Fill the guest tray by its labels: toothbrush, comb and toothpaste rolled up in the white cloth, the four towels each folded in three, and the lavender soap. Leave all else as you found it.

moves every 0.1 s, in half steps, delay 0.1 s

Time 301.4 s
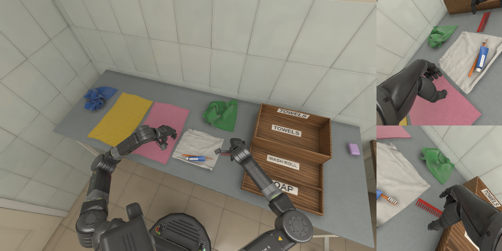C558 R543730356501600500512500599054t515498625i515593625m506543574r490540566l479539560e575678260 L457720371500600500432500427040t514481624i521426626m504425626r488425622l472423609e375709333

R503510501t500504500i500497498
R501510502i500495495
R501510502t500506497i500495493
R503508503t500504496i500496492
R503508503t500504494i500497494
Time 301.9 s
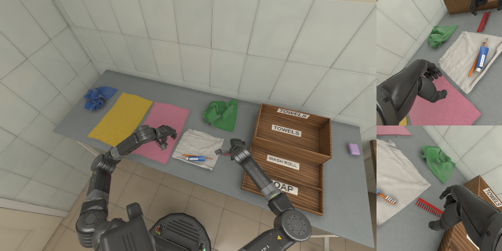C558 R544733357501600500512500599045t515504624i515586620m506543574r490540566l479539560e574679260 L457720371500600500432500427040t514481624i521426626m504425626r488425622l472423609e374709333

R503508501t500503493i500496492
R501510502t500504492i500496494
R503510501t500506491i501495493
R503510501t500506492
R503508503t501505494i501495498
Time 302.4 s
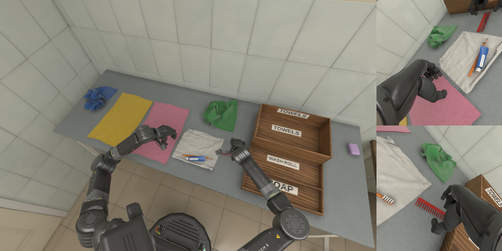C558 R545736358501600500512500599035t515511613i516579610m506543574r490540566l479539560e574680261 L457720371500600500432500427040t514481624i521426626m504425626r488425622l472423609e374709333

R501508504t500504496
R501506502t501505498
R500504500t500505499i500496499m500500499r500500499l500500499
Rt500501500i499500500m500501500r500500499
Rt500500499r500501500
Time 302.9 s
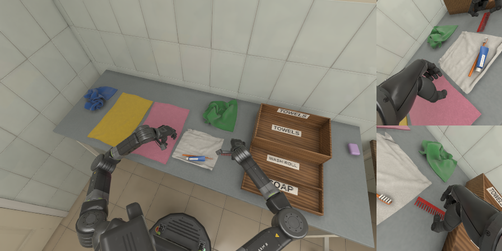C558 R545738359501600500512500599024t516519607i517573607m506543574r490540566l478539560e574682262 L457720371500600500432500427040t514481624i521426626m504425626r488425622l472423609e374709333

Rr500500501
Rl501500500
hold
R499496498t501500501
hold
R497496499
Rt499501500
hold
R499498498
R499508498
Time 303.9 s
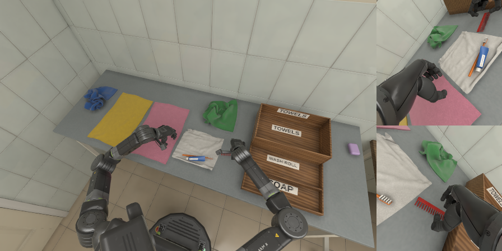C558 R545738359501600500512500599025t516519607i516575608m506544574r490540567l479539559e574682262 L457720371500600500432500427040t514481624i521426626m504425626r488425622l472423609e374709333

R499520498500498500500
R500526500m500499500
R502528499
R500528500
R500528500e497508503
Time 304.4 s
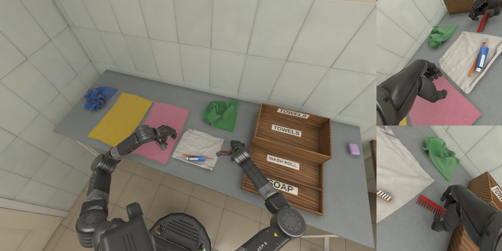C558 R546745359501600500511500599024t516520607i516575608m506543574r490540567l479539559e573685262 L457720371500600500432500427040t514481624i521426626m504425626r488425622l472423609e374709333

R500518500
R499508498
R499502498
R499502498
R499502498
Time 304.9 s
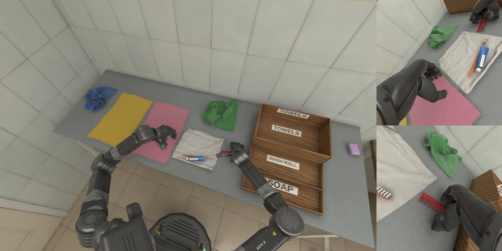C558 R546748359501600500511500599024t516520607i516575608m506543574r490540567l479539559e573686263 L457720371500600500432500427040t514481624i521426626m504425626r488425622l472423609e374709333

R499502498
R499502498i500498500
Rt501504500i501495500
hold
Ri501495501
Ri500496501
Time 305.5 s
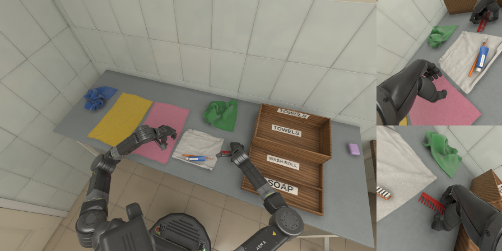C558 R546749359501600500511500599020t516522607i517571607m506543574r490540567l479539559e573686263 L457720371500600500432500427040t514481624i521426626m504425626r488425622l472423609e374709333

Rt500503500i500496501
Ri500495500
Rt501503500i501495500
Rt500499500i500499500r500500499
Rt500502499i500497499m500500498r500500498l500500499
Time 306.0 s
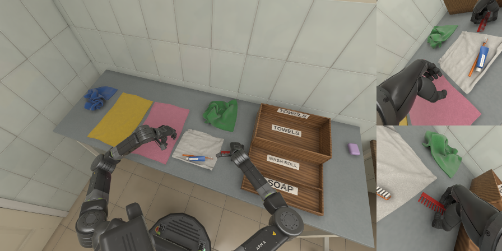C558 R546749359501600500511500599014t517525607i518566608m506543574r490540567l479539559e573686263 L457720371500600500432500427040t514481624i521426626m504425626r488425622l472423609e374709333

R499502496t500503498m500500497r500500497l500500497
Rt500505499i500496499m500500497r500500497
Ri501495499m500500497r500500497
Rm500500497r500500497l501501498
Rm500500497r500500497l501501498
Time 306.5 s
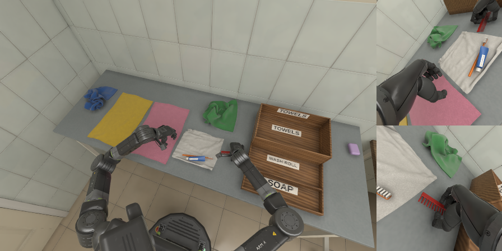C558 R546749359501600500511500599014t517526607i517566608m506543570r490540563l479539556e573686262 L457720371500600500432500427040t514481624i521426626m504425626r488425622l472423609e374709333

hold
R499496498m500500497r500501497l500500498
R499488498
R499482498
R499478498m500501498r499501499l500501499
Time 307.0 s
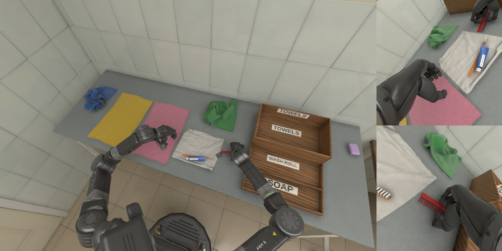C558 R546747359501600500511500599014t517526607i518566608m506543566r490541559l479540553e573685262 L457720371500600500432500427040t514481624i521426626m504425626r488425622l472423609e374709333

R499478498
R497478499
R497478499
R499478498
R499480498
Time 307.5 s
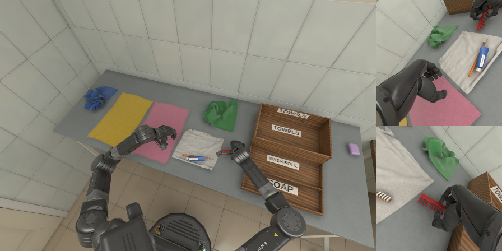C558 R546742359501600500511500599014t517526607i518566608m506544565r490541558l478541552e573684262 L457720371500600500432500427040t514481624i521426626m504425626r488425622l472423609e374709333

R497480499
R497484499
R499492498
hold
hold
R478492503496502501500r500501499 L485494505
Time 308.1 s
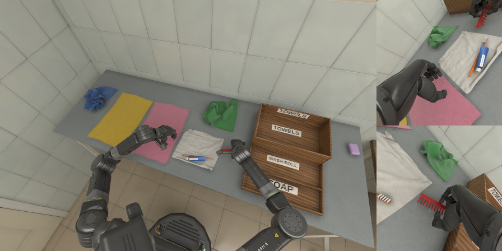C558 R546739359501600500511500599014t517526607i518566608m506544565r490541558l478541552e574682262 L457720371500600500432500427040t514481624i521426626m504425626r488425622l472423609e374709333

R456486507492504502500e482486531 L469492509
R444482509492506500500 L462494512
R446484508492506500500 L462494512
R447484506490506501500 L464492511
R450484507490508501500 L466492511
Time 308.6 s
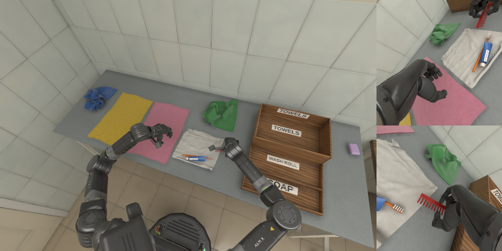C558 R534736361499600493515507599014t517526607i518566608m506544565r490542557l478541552e568679271 L449718374500600500432500427040t514481624i521426626m504425626r488425622l472423609e368708331

R448482508492508500500 L466492511
R448482508492506502500 L464494511
R448484508490506503500 L464494511
R450486507490506501500e465486536 L468492510
R455494504492506500500e468488531 L480494504
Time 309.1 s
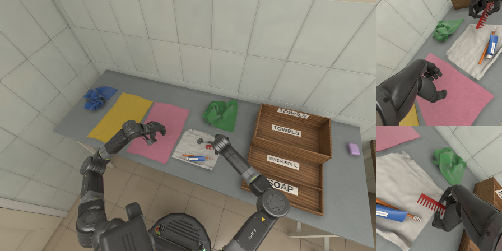C558 R522733363497599486521515597014t517526607i518566608m506544565r490542557l478541552e561677278 L441717377500600500432500427040t514481624i521426626m504425626r488425622l472423609e362707329

R463504501492506502500 L494496500
R464510499492506502500
R464512499492506502500
R464510499492506502500 L501498497
R464510499492506502500
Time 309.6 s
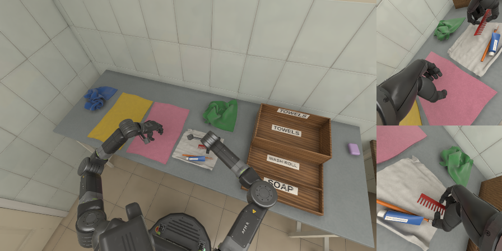C558 R510735363494597477527523594014t517526607i518566608m506544565r490542557l478541552e552677287 L438717378500600500432500427040t514481624i521426626m504425626r488425622l472423609e361706328

R464510499494506502500
R464510499494506502500
R465510501493506504500
R464510499493506504500
R464510499492506502500
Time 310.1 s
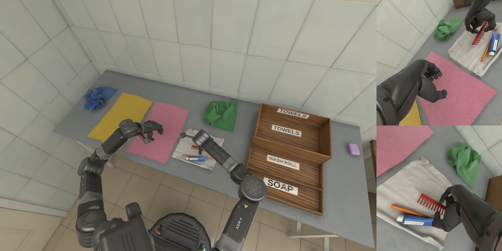C558 R500738364490595471531530590014t517526607i518566608m506544565r490542557l478541552e545679292 L438717378500600500432500427040t514481624i521426626m504425626r488425622l472423609e361706328

R466508498494506502500e470500518
R479504498496504501500
hold
hold
hold
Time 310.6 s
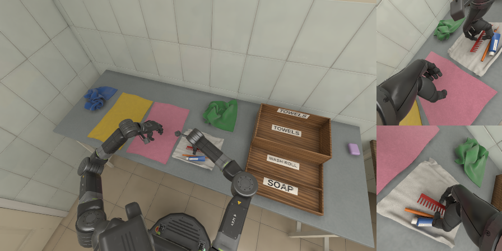C558 R494740364488594468534534588014t517526607i518566608m506544565r490542557l478541552e540679294 L438717378500600500432500427040t514481624i521426626m504425626r488425622l472423609e361706328

hold
R501498497
hold
R503498497
hold
L503496497
R501498497
